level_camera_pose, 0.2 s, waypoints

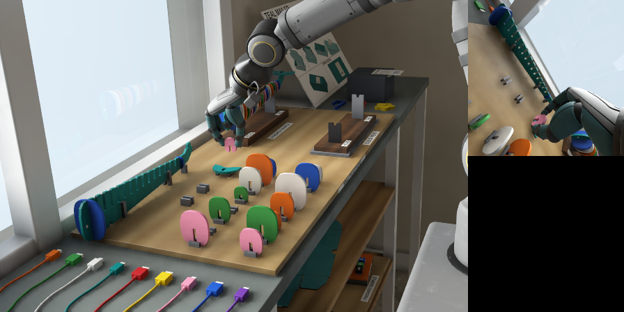R -29 349 1062, 13 97 21, -90 2 44, 10, tips 13 23 104, 13 54 105, 5 38 53. Base. Camera 457, -2 34 94, 100 6 0
R493587515513597521410502544010t500500500i500500500m500500500 B500500500

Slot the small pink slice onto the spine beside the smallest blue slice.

R478586524512597522410502543000t501512497i502489497
